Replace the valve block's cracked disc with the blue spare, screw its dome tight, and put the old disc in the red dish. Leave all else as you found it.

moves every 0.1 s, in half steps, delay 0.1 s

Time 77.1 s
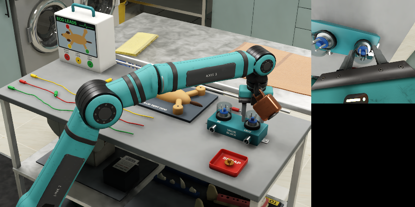C530 R578726614500600500597500476054

R497496500500618500500
R497494500500574500500
hold
hold
hold
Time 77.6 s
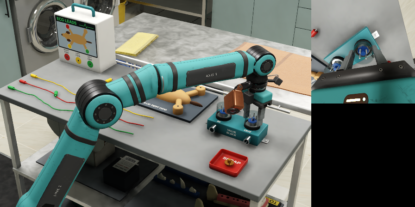C530 R578726614500600500556500417054

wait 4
R497492500
hold
hold
R497492500500496500510
R497492500500486500509
R497494500500454500500
R497498500500420500500
R497498500499394498500
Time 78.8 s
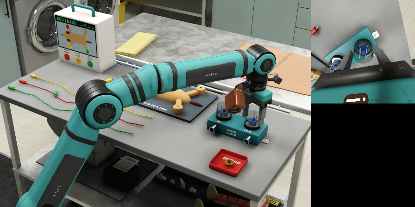C530 R578726614500600500562500422063

R497496500499386498500
R497496500499382498500
R497498500500382500500
R497498500500382500500
R497496500500382500500
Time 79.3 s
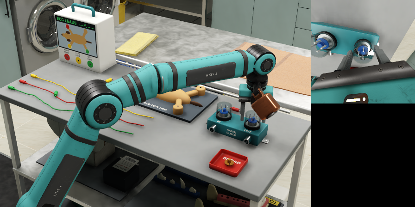C530 R578726614500600500600500491063

R497496500499382498500
R497496500500390497500
R497496500502422499500
R497496500502458499500
hold
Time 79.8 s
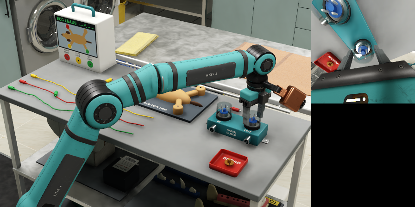C530 R578726614500600500575500566063

hold
hold
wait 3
R497498500
R497500500
hold
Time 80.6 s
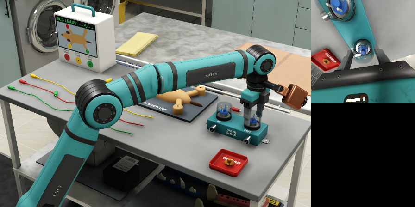C530 R578726614500600500571500570063

hold
hold
R497496500500504500481
R497496500500514500500
R497496500500540500500
R497496500500568500500
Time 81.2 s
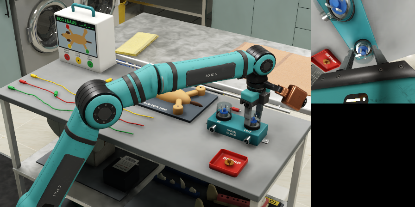C530 R578726614500600500573500568054

R497496500500590500500
R497496500500598500500
R497496500500600500500
R497496500500598500500
R497496500500588500500
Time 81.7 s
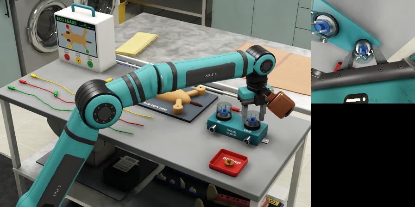C530 R578726614500600500599500516054

R497496500500578500500
R497496500500564500500
R497496500500554500500
R497496500500542500500
R497496500500534500500
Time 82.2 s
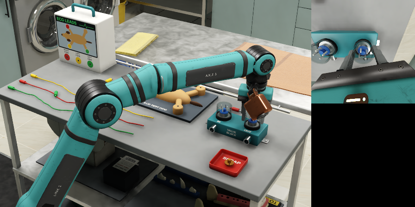C530 R578726614500600500592500462054

R497496500500522500500
R498496501502516499500
hold
hold
hold
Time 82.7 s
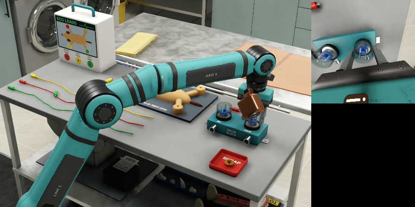C530 R578726614500600500586500449054

R497496500500500500500
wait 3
R497496500500500500526
hold
hold
R497498500
R497494500
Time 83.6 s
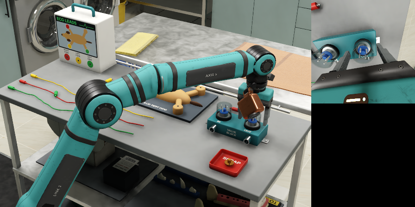C530 R578726614500600500586500449080

R498484501500502500500
R498466501500504500500
R498440501
R497420500
R497406500
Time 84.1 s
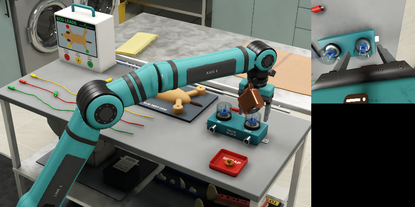C530 R578720614500600500585500448080

R497410500
R497430500
R496454501
R496476501
hold
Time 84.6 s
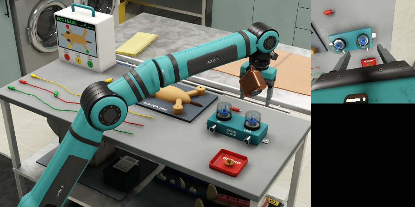C530 R578706614500600500585500448080

R497494500
hold
hold
hold
hold
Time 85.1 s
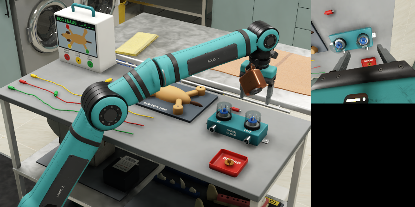C530 R578705614500600500585500448080

hold
hold
hold
hold
hold
